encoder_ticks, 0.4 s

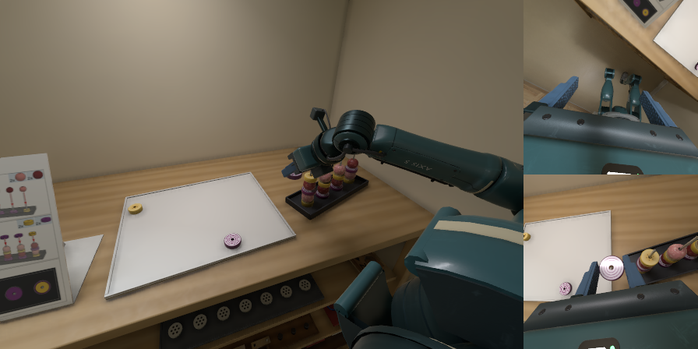R joints 108 104 -96 130 -113 65 40, 414 -446 165, 70 -12 -70, -17 -98 -1, 42. L joints 146 40 -113 101 -47 99 -125, 375 181 323, 0 0 -100, 0 -100 0, 110. Torso joints 355. Base. Head -41 31. Camera 97 -59 447, 65 -56 -51, -66 -76 0
3280,3233,951,3526,758,2788,2502,42,3707,2505,766,3194,1512,3172,631,110,355,0,0,2048,1582,2400

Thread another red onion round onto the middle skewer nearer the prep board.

3302,3341,1004,3367,959,2773,2130,34,3708,2503,767,3191,1513,3174,630,110,354,0,0,2048,1583,2400
